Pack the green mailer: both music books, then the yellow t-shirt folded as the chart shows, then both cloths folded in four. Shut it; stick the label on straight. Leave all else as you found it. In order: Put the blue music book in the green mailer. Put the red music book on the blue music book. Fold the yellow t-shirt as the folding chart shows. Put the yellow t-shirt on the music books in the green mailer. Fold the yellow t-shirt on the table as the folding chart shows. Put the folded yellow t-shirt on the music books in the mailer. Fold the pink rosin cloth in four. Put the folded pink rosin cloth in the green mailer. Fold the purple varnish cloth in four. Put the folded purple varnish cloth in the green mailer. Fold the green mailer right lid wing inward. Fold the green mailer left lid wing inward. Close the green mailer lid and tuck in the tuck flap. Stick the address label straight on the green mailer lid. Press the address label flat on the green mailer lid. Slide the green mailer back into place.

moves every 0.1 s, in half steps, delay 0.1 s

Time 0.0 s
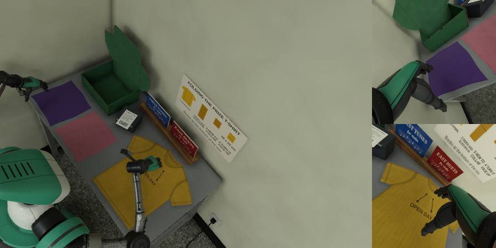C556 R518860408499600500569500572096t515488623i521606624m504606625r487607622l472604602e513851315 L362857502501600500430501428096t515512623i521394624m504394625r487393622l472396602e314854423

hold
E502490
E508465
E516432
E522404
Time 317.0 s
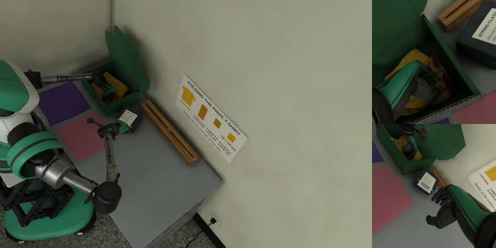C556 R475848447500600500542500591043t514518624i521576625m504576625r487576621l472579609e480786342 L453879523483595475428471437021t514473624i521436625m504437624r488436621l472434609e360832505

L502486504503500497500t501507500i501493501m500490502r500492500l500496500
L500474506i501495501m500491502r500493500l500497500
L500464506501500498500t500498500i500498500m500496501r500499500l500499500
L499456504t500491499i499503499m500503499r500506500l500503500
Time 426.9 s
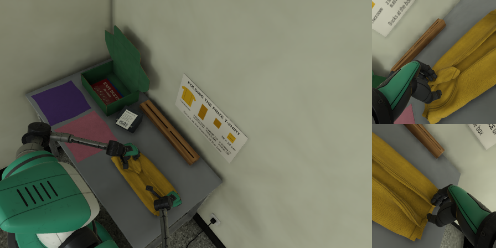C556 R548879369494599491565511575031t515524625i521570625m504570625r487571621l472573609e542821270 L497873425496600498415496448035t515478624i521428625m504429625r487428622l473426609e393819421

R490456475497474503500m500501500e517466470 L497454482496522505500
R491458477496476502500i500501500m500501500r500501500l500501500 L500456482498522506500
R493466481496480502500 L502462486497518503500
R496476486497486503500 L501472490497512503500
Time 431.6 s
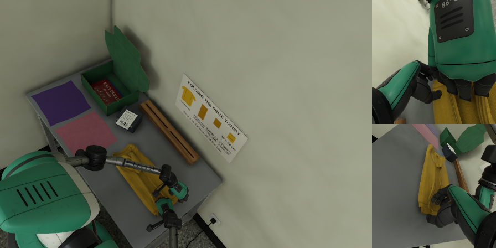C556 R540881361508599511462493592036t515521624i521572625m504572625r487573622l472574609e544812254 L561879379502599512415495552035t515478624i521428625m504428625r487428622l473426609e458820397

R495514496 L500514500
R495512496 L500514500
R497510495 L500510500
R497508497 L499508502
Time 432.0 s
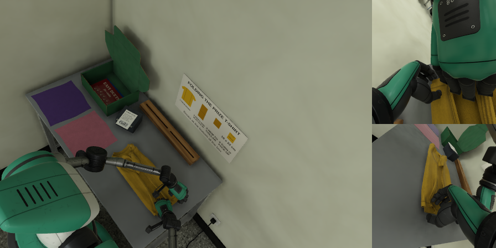C556 R539884361508599510462493592036t515521624i521572625m504572625r487573622l472574609e543812254 L561882379502599512415495552035t515478624i521428625m504428625r487428622l473426609e458821396

hold
hold
hold
L500500500
R500504500 L500502500
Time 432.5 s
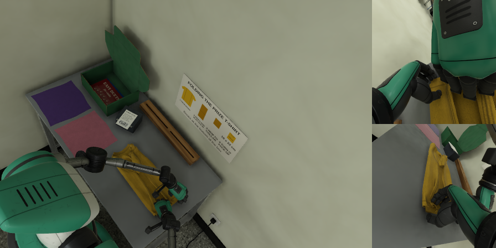C556 R539885360508599511462493592036t515521624i521572625m504572625r487573622l472574609e543813254 L561883380502599512415495552035t515478624i521428625m504428625r487428622l473426609e458821396

Ri501500501 L500504500
L500506500
R500504497 L500506500
R500506497 L500506500
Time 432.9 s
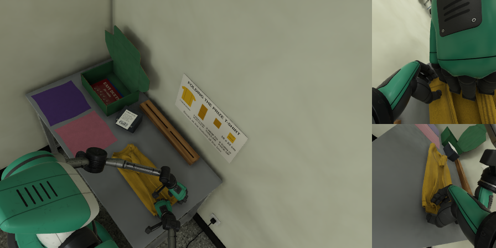C556 R539885360508599511462493592036t515521624i521572626m504572625r487573622l472574609e543813254 L561884380502599512415495552035t515478624i521429625m504428625r487428622l473426609e458821395

R500506500t500502500i500498500m500499500r500495500l500495500 L499506502t500499500r500504500l500504500
R497506503t500507499i500495499m500498500r500493500l500493500 L496506505t500491499i500503500m500502500r500505500l500505500
R498506506t500505500i500495500m500495500r500496500l500496500 L495506506t501481496i500509499m500505499
R498506506t500502500i500498500m500499500r500496500l500497500 L492506506t503470490i500516496m500508498
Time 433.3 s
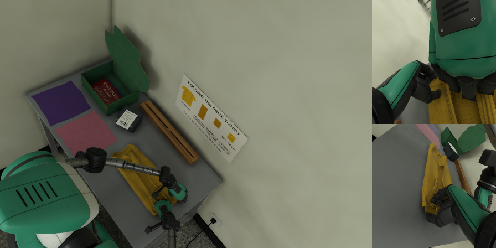C556 R539885361508599511462493592028t515526624i521568625m504570625r487567622l472569609e543813255 L560884380502599512415495552026t515471623i521431625m504430625r487432622l473430609e458822396

R499504504t501510498i500494499m500497499r500497500l500497500 L492506506t503471488i500517495m500510497r500503500l500503500
R499506504t502523493i500488497m500494498r500496500l500496500 L493504505t502480491i500513496m500509498r500505500l500505500
R498506506t503532487i500483495m501490497 L493502505t502486494
R498504506i500485495r500497500l500497500 L493504505t502486494i499512497m500506499r500504500l500504500
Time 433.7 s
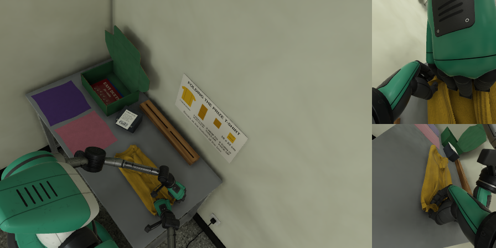C556 R538885363508599511462493592001t516544619i521559623m504562623r487563622l472565609e543814256 L559884381502599512415495552002t517455619i521439623m504438623r487437622l473435609e456822397

R498504506t502517493i499487496m500494499r500496500l500496500 L493506505t502485493i499513496m500506498r500503500l500503500
R498504506t502516493m500496499 L493506505t502484493i499514496m500507498r500503500l500503500
Rt502517492i499486495m500495499r500496500l500497500 Li500515495m500507498r500503500l500503500
R500506503t503518492i500484495m500494499r500496500l500497500 L496508505t502483492m501507498r500503500
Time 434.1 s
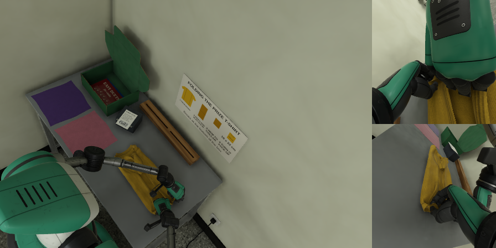C556 R538885363508599511462493592000t516545620i520560624m504559623r487559622l472561609e543814257 L558884381502599512415496552001t516454620i521439624m504439624r487440622l473439609e455823397

Rt503518491l500497500 Lt502482491i499516494m501508497r500503500l500502500
Rt503519491i499483494l500497500 Lm501508497l500502500
R500506500t503520490i499483494m500495498r500498500l500497500
Rt503521490i499482493
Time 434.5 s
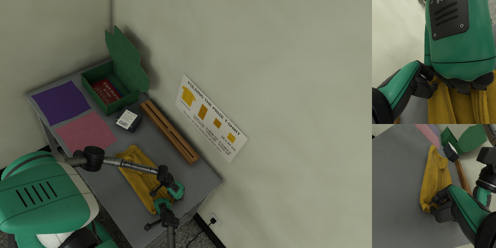C556 R538885364508599511462493592000t516544620i521559625m504556623r487556622l472557609e543814257 L558884381502599512415496552000t516454620i520439624m504439624r487442622l473441609e455823398

Rm501495498r500498500 Li500517494m500508497
Rt502522489i498481493m501495498r500498500l500499500
Rl500499500 Lr500501500
Rm500495498 Lt503481490m500508497r500502500l500501500
R500506500m500495498r500499500l500498500 L498506506i500517494
R500502500498500499500t503523488i499480492 L499502507
R497498500m500495498r500499500 L499496507500500500500m501508497
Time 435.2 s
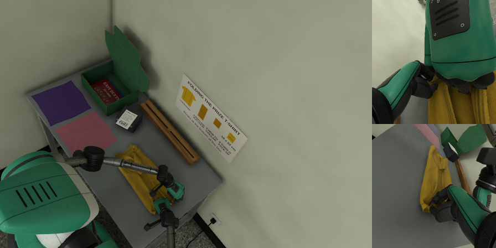C556 R538885364508599511462493592000t516544621i521559625m504555623r487553622l472555609e543814257 L558884381502599512415496552000t516455620i521439625m504440625r487443622l473442609e455822398

R494492500497500497500m500494498 L499488507500500497500t502480490i499518494m501509497l500501500
R494486500496500499500r500499500 L499480507498500496500r500501499
R493482502496500499500t502523488l500499500 L499474507t502481491i499517494r500502499l500501500
R493476505496502499500r500499500 L496472507497502497500t501487495i500513495m500506497l500501500
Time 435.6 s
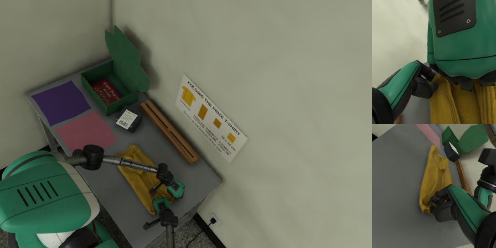C556 R537883364509599509462495592000t517545621i525557626m504554623r487552622l472554609e544813257 L558881383504599511415497552000t517456621i521440625m504441625r487444622l473443609e454822400

R492472509496502499500 L494470510497502495500t500494498i500509497m500504498r500502500l500501500
R488466514495500496500m501495497 L488466514495500493500t500494498l500501500
R486462517495500496500t502523488i494480492 L486462517494500492500t500493498
R484462518494500498500 L484464518495502493500
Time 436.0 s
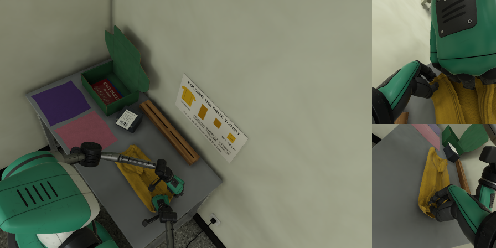C556 R534876366511599505462499593000t516546621i524558626m505554623r487551622l472553609e545813259 L556873385509599508415503553002t517457622i521440625m504441625r487446622l473444609e449822404

R489468517 L487470515495502493500
R491478511497500500500i501478491m500494498r500499500 L492478509
R495490503
L499496502
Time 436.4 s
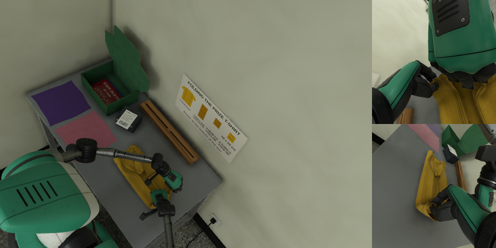C556 R532871368512599503462502593000t517547621i524558626m504554624r487551622l472553609e546812262 L554869387512599506416507554002t517457622i521440625m504441625r487446622l473444609e446822407

Rt502523488m500493497l500499500
Ri490483492r500499500
L500500500
Ri492481492l500499500
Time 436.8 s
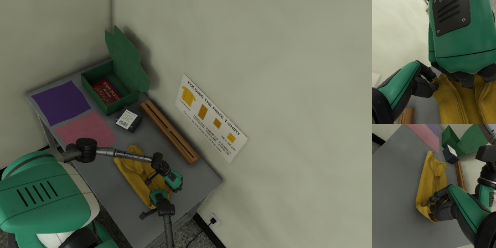C556 R532871368511599503462502593000t515548620i523557626m503555625r487550622l472552609e546812262 L554869388512599506416507553002t517457622i521440625m504441625r487446622l473444609e446822407

Ri499478491
Rm502491496
hold
Ri501477490m502490495
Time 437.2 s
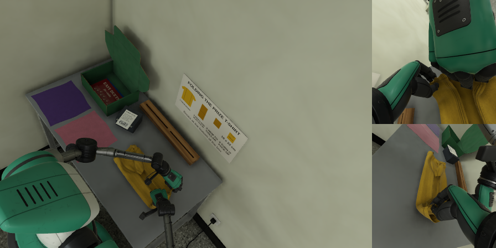C556 R532871368511599503462502593000t513548620i519559626m503556626r487550622l472552609e546812262 L554869388512599506416507553002t517457622i521440625m504441625r487446622l473444609e446822407

Rt506522488
hold
hold
R503504497 L503504497
R505510494503500500500 L505508494502500501500
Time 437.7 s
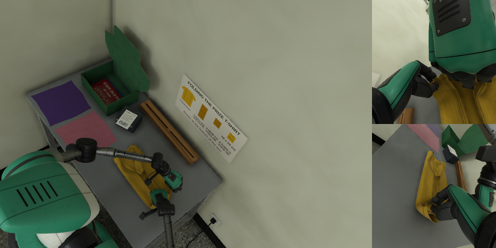C556 R532871368511599503462502593000t514548621i521558627m504556626r487550622l472552609e545812262 L554869388512599506416507553002t517457622i521440625m504441625r487446622l473444609e446822407

R509514489504500501500 L508514488503500503500
R512518486506500502500 L509516487503500503500
R513522485506500502500 L512520486502500504500
R511522483506500502500 L512520486503498505500
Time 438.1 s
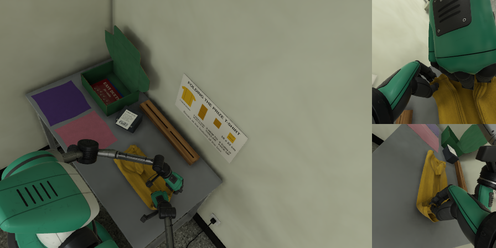C556 R535874366511599506462499593000t514548621i521558627m504556626r487550622l472551609e545812258 L556872385510599508416504554002t517457622i521440625m504441625r487446622l473444609e449822404

R511522483506498502500 L513520485
R513522485506498502500 L512520486503500503500
R512520486506498502500 L508522488503500503500
R509520487506500502500 L508520488503500503500
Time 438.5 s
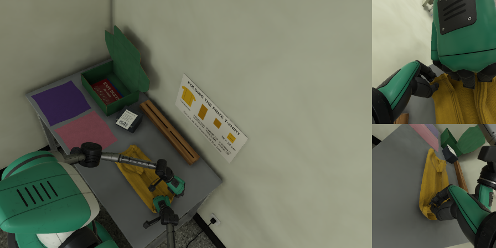C556 R537879363509599510462494592000t514548621i521558627m504556626r487550622l472551609e543812255 L558877383507599509415501553002t517457622i521440625m504441625r487446622l473444609e453822401

R509518487506500502500 L508522491
R508516491507500504500 L508520491502500501500
R506512492506500502500t504515493i499482493m500492496r500501500l500501500 L504514495
R504506495504500501500t502500500i499492497m500497498r500506500l500505500 L503506497
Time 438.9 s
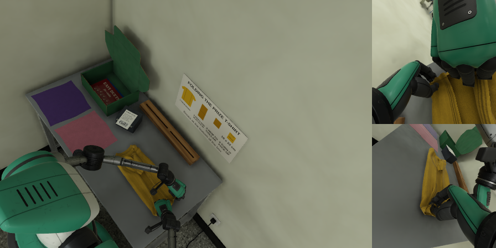C556 R539883361506599515462489592000t514548621i521558627m504556626r487550622l472552609e542812253 L560881381505599511415499553002t517457622i521440625m504441625r487446622l473444609e455822398

R503500497t501488503i499499498m500502499r501507500l500508500
R501496498503498500500t501488504i498499499m501501500r500507500l500505500
R500494500t501484503i499503499m501506500r500508500l500506500
R498492499502500501500t501491502i500503500m500503500r500505500l500505500
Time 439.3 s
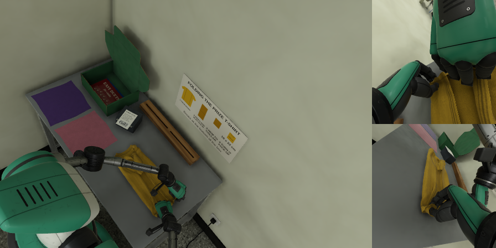C556 R539883360506598517461487591005t515537624i521558625m504558625r488557622l472558609e542812252 L560881381505599511415499553002t517457622i521440625m504441625r487446622l473444609e455822397

R498492499502500501500t500493500i500506500m500506500r500507500l500507500
R501494498502500501500t500500499i500502500m500502500r500502500l500504500
R501494498502500501500t500496499i500506500m500506500r500506500l500507500
R501494498503500503500t500499500i500502500m500502500r500502500l500502500
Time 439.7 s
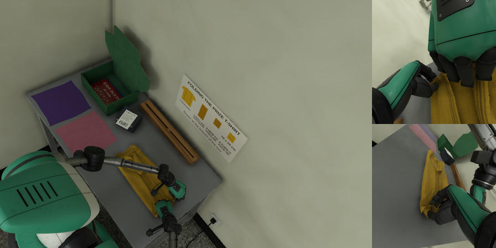C556 R539881360505598518461486591017t515530624i521563625m504563625r487563622l472565609e542812251 L560881381505599511415499553002t517457622i521440625m504441625r487446622l473444609e455822397

R503494497504500501500t500494500i500507500m500506500r500506500l500506500
R504496493t500497500i500503500m500502500r500502500l500502500
R506496490503500500500t500493500i500507500m500507500r500506500l500507500
R508496488504498501500t500498500i500502500m500502500r500502500l500502500
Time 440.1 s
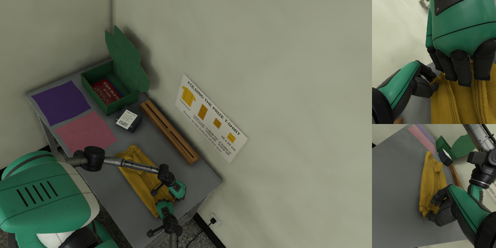C556 R540880359505598520461483591028t515526624i521568625m504568625r487568622l472570609e542811249 L560881381505599511415499553002t517457622i521440625m504441625r487446622l473444609e455822397

R506496490t500493500i500506500m500507500r500507500l500507500
R505498494502500501500t500495500
Rm500504500
R501500498
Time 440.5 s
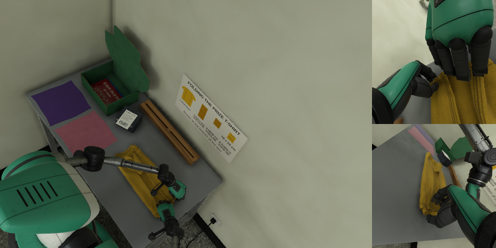C556 R541880358504597522461481590040t515519624i521575625m504575625r487575622l472577609e542810248 L560881381505599511415499553002t517457622i521440625m504441625r487446622l473444609e455822397

hold
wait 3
R499504502
R500508503
R502514504
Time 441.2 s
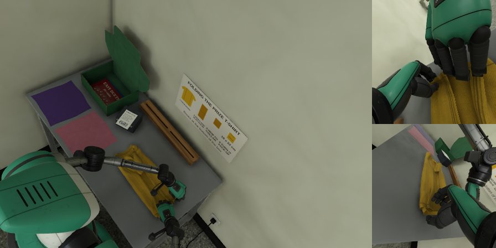C556 R541881358504597522461481590042t515518624i521575625m504575625r487576622l472578609e542810248 L560881381505599511415499553002t517457622i521440625m504441625r487446622l473444609e455822397

R503516505
R500514506
R500510503
hold
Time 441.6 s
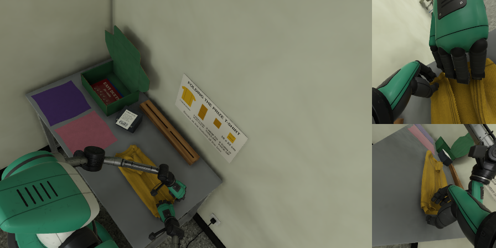C556 R542884359504597522461481590042t515518624i521575625m504575625r487576622l472578609e541812249 L560881381505599511415499553002t517457622i521440625m504441625r487446622l473444609e455822397

R500500500
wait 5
R500498500
hold
hold
hold
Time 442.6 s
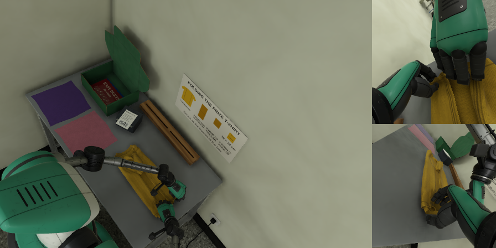C556 R542884359504597522461481590042t515518624i521575625m504575625r487576622l472578609e541812249 L560881381505599511415499553002t517457622i521440625m504441625r487446622l473444609e455822397

R499500502
R499504502
R499506502
R500506500
R500508500
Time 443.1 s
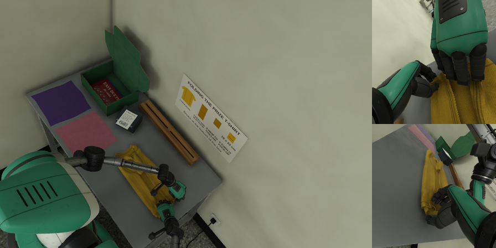C556 R542884359504597522461481590042t515518624i521575625m504575625r487576622l472578609e541813250 L560881381505599511415499553002t517457622i521440625m504441625r487446622l473444609e455822397

hold
R500506503t500501500r500495500l500495500
R498506506t501507500i500497500m500498500r500494500l500494500
R496506507t501516498i500492499m500496499
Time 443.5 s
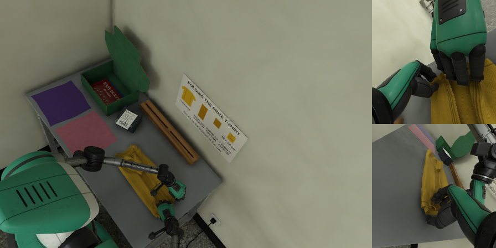C556 R542884359504598522461482590041t515519624i521575625m504575625r487572622l472574609e541813250 L560881381505599511415499553002t517457622i521440625m504441625r487446622l473444609e455822397

R495506509t502526493i500487497m500493498 L500500500
R495504509t503525493i500486497m500492498r500497500l500497500
R495500509t503523491i500486496m500490498r500496500l500496500
R496500507t501508498i500493499m500494499r500495500l500495500
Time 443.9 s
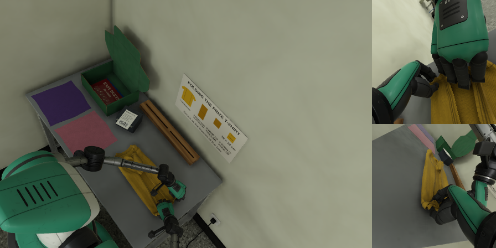C556 R541885361504597522461481590003t517546618i521561623m504566623r487568622l472570609e541814252 L560882381505599511415499553002t517457622i521440625m504441625r487446622l473444609e455823397

R496504507t499498502i500497500m500497500r500494500l500494500
R498506509t499496502m500499501r500495500l500495500
R498506509t500498502m500499501r500496500l500496500
R498504506t500500501i500497500m500498501r500497500l500497500
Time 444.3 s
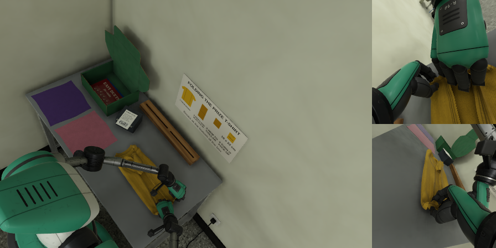C556 R540886363504597522461481590003t516542620i521559623m504562624r487562622l472564609e541815253 L560882381505599511415499553002t517457622i521440625m504441625r487446622l473444609e455823397

Rt501505499i499496500m500497500
R499504502t501509496i499494499m500496499r500498500l500498500
Rt502513495i499492498m500495499r500497500l500497500
R500506500t502516493i500490497m500495499
Rt503520491i500488496m500495498r500498500
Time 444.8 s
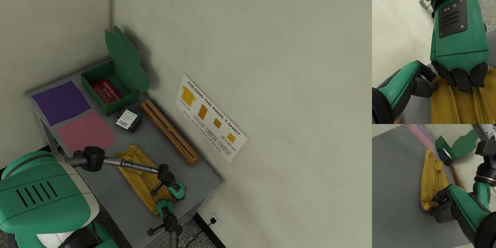C556 R540885364504597522461481590000t516543621i521558624m504558624r487558622l472559609e541815254 L560881381505599511415499553002t517457622i521440625m504441625r487446622l473444609e455823397

Rt503522489i500486495m500494498r500498500l500498500
Rm500494498r500498500l500498500
Rt503522489i499485495m501493498r500498500l500498500
Ri498485494m501493497r500498500l500498500
R498508499t503523489i498484494m501493497r500498500
Rm500492497l500498500
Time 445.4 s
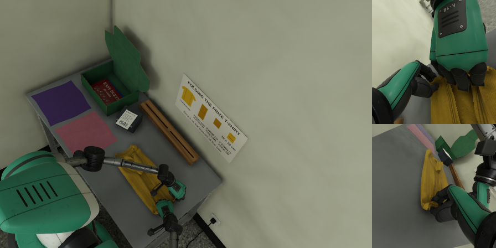C556 R540885364504597523461481590000t515544621i521558624m504557624r487555622l472557609e541815254 L560881381505599511415499553002t517457622i521440625m504441625r487446622l473444609e455823397

Rt504523488
Rt504523488i500483494r500499500
R500506500i500482493m501491496l500499500
R498500499496500499500t504524487r500499500 L499496502
R493494499r500499500 L496494505
